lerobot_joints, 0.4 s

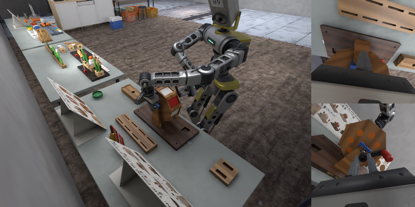R joints 77 -23 -131 94 -13 -96 -114, 365 208 174, 87 49 -1, 27 -46 85, 23. L joints 84 33 -84 43 91 -96 -140, 564 322 175, -15 -9 -98, 49 -87 0, 0. Torso joints 443. Base. Camera 662 1037 800, -13 -77 -63, -98 17 -1
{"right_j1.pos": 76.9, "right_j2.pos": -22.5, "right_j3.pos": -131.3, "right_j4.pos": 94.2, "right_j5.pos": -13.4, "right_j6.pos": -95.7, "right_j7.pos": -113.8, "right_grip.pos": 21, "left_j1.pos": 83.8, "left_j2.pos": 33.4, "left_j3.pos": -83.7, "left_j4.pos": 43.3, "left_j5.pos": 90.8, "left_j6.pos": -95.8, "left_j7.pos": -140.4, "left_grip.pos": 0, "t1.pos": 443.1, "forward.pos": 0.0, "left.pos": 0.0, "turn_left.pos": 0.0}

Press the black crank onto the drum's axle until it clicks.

{"right_j1.pos": 74.7, "right_j2.pos": -20.1, "right_j3.pos": -130.1, "right_j4.pos": 92.9, "right_j5.pos": -17.7, "right_j6.pos": -92.9, "right_j7.pos": -113.6, "right_grip.pos": 0, "left_j1.pos": 83.8, "left_j2.pos": 33.4, "left_j3.pos": -83.6, "left_j4.pos": 43.4, "left_j5.pos": 90.8, "left_j6.pos": -95.8, "left_j7.pos": -140.4, "left_grip.pos": 0, "t1.pos": 443.4, "forward.pos": 0.1, "left.pos": 0.0, "turn_left.pos": 0.0}
